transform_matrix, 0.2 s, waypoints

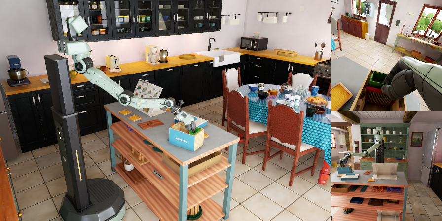R 562 -690 143, 35 -5 -93, 3 -100 6, 0, tips 20 47 148, 22 67 150, 8 53 77, -14 51 68. Base. Camera -694 -1856 1007, 60 70 -39, 76 -65 -1
matrix: 0.935 0.028 0.354 0.562 0.047 -0.998 -0.045 -0.690 0.352 0.059 -0.934 0.143; gripper: 0.000; thumb: 0.020 0.047 0.148; index: 0.022 0.067 0.150; middle: 0.008 0.053 0.077; ring: -0.014 0.051 0.068
base: 0.000 0.000 0.000

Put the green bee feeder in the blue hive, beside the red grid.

matrix: 0.935 0.028 0.353 0.562 0.047 -0.998 -0.045 -0.690 0.351 0.059 -0.934 0.141; gripper: 0.001; thumb: 0.020 0.041 0.148; index: 0.022 0.071 0.149; middle: 0.008 0.053 0.076
